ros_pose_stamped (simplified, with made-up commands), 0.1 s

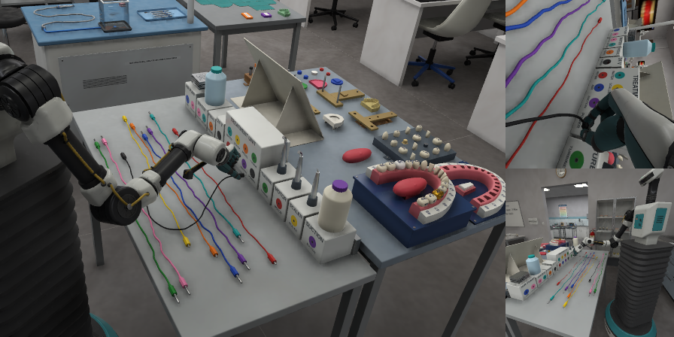R 550 -395 82, 46 -46 -76, 66 75 -6, 2, tips 15 35 124, 16 58 125, 6 45 63, -10 43 56, -22 42 51. Base. Camera -599 -1053 1022, 73 38 -57, 52 -85 9
pose: {position: {x: 0.5499, y: -0.3949, z: 0.0824}, orientation: {x: 0.322, y: 0.882, z: -0.145, w: 0.311}}
gripper: {position: 0.0019}
thumb: {thumb_x: 0.0149, thumb_y: 0.0350, thumb_z: 0.1242}
index: {index_x: 0.0162, index_y: 0.0584, index_z: 0.1254}
middle: {middle_x: 0.0064, middle_y: 0.0454, middle_z: 0.0626}
ring: {ring_x: -0.0102, ring_y: 0.0426, ring_z: 0.0561}
little: {little_x: -0.0220, little_y: 0.0419, little_z: 0.0511}
base: {forward: 0.0000, left: 0.0000, turn_left: 0.000}

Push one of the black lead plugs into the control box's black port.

pose: {position: {x: 0.5698, y: -0.3859, z: 0.0732}, orientation: {x: 0.266, y: 0.891, z: -0.110, w: 0.350}}
gripper: {position: 0.0000}
thumb: {thumb_x: 0.0159, thumb_y: 0.0470, thumb_z: 0.1212}
index: {index_x: 0.0182, index_y: 0.0464, index_z: 0.1214}
middle: {middle_x: 0.0064, middle_y: 0.0454, middle_z: 0.0625}
ring: {ring_x: -0.0102, ring_y: 0.0436, ring_z: 0.0551}
little: {little_x: -0.0217, little_y: 0.0420, little_z: 0.0511}
base: {forward: -0.0001, left: 0.0001, turn_left: 0.000}
